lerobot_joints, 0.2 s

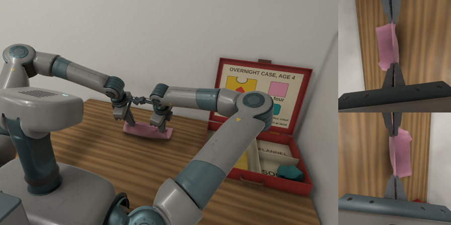R joints 123 32 -108 116 -91 70 3, 619 -104 90, 45 8 -89, 89 -17 43, 4. L joints 128 24 -113 113 92 -64 4, 618 51 90, 45 -8 -89, -89 -11 -44, 4. Torso joints 457. Base. Camera -207 -337 651, 85 21 -48, 27 -96 6
{"right_j1.pos": 123.0, "right_j2.pos": 32.4, "right_j3.pos": -107.8, "right_j4.pos": 115.7, "right_j5.pos": -91.0, "right_j6.pos": 70.0, "right_j7.pos": 2.6, "right_grip.pos": 3, "left_j1.pos": 127.5, "left_j2.pos": 23.6, "left_j3.pos": -113.5, "left_j4.pos": 113.1, "left_j5.pos": 91.5, "left_j6.pos": -64.2, "left_j7.pos": 3.9, "left_grip.pos": 3, "t1.pos": 457.3, "forward.pos": 0.0, "left.pos": 0.0, "turn_left.pos": 0.0}

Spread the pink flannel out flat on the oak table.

{"right_j1.pos": 122.6, "right_j2.pos": 33.4, "right_j3.pos": -109.1, "right_j4.pos": 123.4, "right_j5.pos": -96.4, "right_j6.pos": 69.4, "right_j7.pos": 10.4, "right_grip.pos": 0, "left_j1.pos": 127.6, "left_j2.pos": 23.5, "left_j3.pos": -114.9, "left_j4.pos": 120.5, "left_j5.pos": 85.7, "left_j6.pos": -63.2, "left_j7.pos": 12.8, "left_grip.pos": 5, "t1.pos": 457.5, "forward.pos": 0.0, "left.pos": 0.0, "turn_left.pos": 0.0}
